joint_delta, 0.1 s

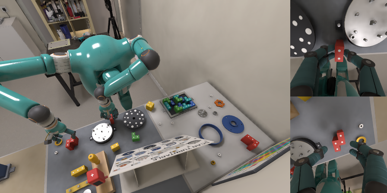R joints 114 92 -112 122 -80 68 -22, 376 -331 106, 1 -1 -100, -35 -94 1, 56, tips 0 -37 145, 12 36 146, -12 36 146. L joints 118 21 -100 106 -78 61 6, 316 -77 55, 0 0 -100, -11 -99 0, 19, tips 0 20 146, 12 -16 147, -12 -15 147. Torso joints 475. Base. Camera 818 -41 787, -60 25 -76, 40 91 -2

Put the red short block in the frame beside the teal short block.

R500500500500500500500501t500500500i500500500m500500500 L503509505501507506492486t500496498i500503498m500503498 B500500500
